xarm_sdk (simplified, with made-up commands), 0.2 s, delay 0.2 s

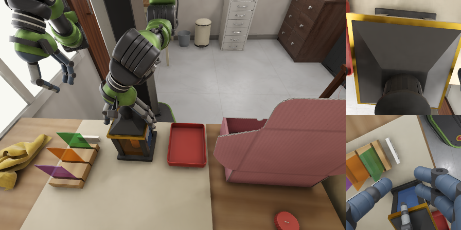R 459 -208 259, 0 0 -100, -79 62 0, 26, tips 0 -22 146, 12 21 146, -12 21 146. L 573 -43 153, 0 0 -100, -35 -94 0, 126, tips 0 75 146, 12 -74 147, -12 -74 147. Base. Camera 936 15 547, -66 15 -74, 26 96 -4
right.set_servo_cartesian([459.4, -208.4, 258.6, 179.9, -0.1, -128.1])
right.set_gripper_position(172)
right.move_thumb(0.0, -22.0, 145.6)
right.move_index(11.5, 20.6, 146.5)
right.move_middle(-11.5, 20.6, 146.5)
left.set_servo_cartesian([572.9, -43.1, 153.1, -179.8, 0.1, -20.2])
left.set_gripper_position(850)
left.move_thumb(0.0, 75.2, 145.6)
left.move_index(11.5, -74.2, 146.8)
left.move_middle(-11.5, -74.2, 146.8)
base.move(0.0, 0.0, 0.0)

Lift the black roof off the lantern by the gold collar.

right.set_servo_cartesian([459.4, -208.4, 258.5, 179.9, -0.1, -128.1])
right.set_gripper_position(177)
right.move_thumb(0.0, -22.4, 145.9)
right.move_index(11.5, 20.5, 146.5)
right.move_middle(-11.5, 20.5, 146.5)
left.set_servo_cartesian([573.1, -43.4, 152.0, -179.8, 0.1, -20.2])
left.set_gripper_position(824)
left.move_thumb(0.0, 70.2, 145.6)
left.move_index(11.5, -69.2, 146.8)
left.move_middle(-11.5, -69.2, 146.8)
base.move(0.0, 0.1, 0.0)
